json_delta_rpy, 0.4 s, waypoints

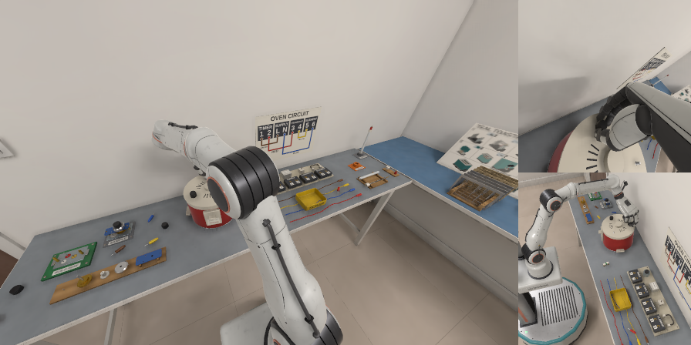R 711 98 174, -1 -1 -100, 54 -84 0, 16, tips 22 48 177, 34 85 178, 8 85 177, -15 60 80, -31 59 72. Camera 21 124 682, 73 -30 -61, -38 -92 0

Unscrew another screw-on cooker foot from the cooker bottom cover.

{"arm": {"position": {"x": -1.3, "y": -1.1, "z": -4.8}, "rotation": {"roll": 0.5, "pitch": 0.4, "yaw": 18.8}, "grip": 0.01, "thumb": {"thumb_x": 3.0, "thumb_y": 32.7, "thumb_z": -12.2}, "index": {"index_x": -3.5, "index_y": -17.4, "index_z": -6.1}, "middle": {"middle_x": -0.7, "middle_y": -14.2, "middle_z": -5.9}, "ring": {"ring_x": -0.3, "ring_y": 0.4, "ring_z": -0.2}, "little": {"little_x": 0.6, "little_y": 0.0, "little_z": -0.2}}}
